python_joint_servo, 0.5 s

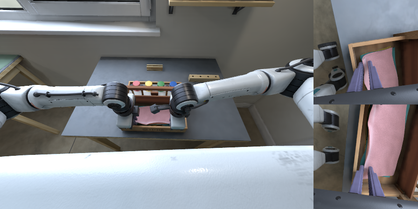R joints 78 30 -100 124 -115 84 11, 338 -86 49, 12 -1 -99, 99 -6 12, 14. L joints 69 36 -91 125 62 -88 -4, 350 103 49, 12 -1 -99, 99 -6 12, 14. Torso joints 347. Base. Head -2 58. Camera 139 -2 541, 53 -2 -85, -3 -100 0
right.servo_j([1.362, 0.529, -1.750, 2.171, -1.999, 1.466, 0.187])
right.gripper.move(0.014)
left.servo_j([1.213, 0.621, -1.588, 2.175, 1.083, -1.540, -0.069])
left.gripper.move(0.014)
torso.move(0.347)
base.move(0.000, 0.000, 0.000)
head.move(-0.035, 1.014)

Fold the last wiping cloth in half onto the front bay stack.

right.servo_j([1.437, 0.542, -1.662, 2.188, -1.851, 1.524, 0.156])
left.servo_j([1.291, 0.614, -1.504, 2.179, 1.238, -1.616, -0.091])
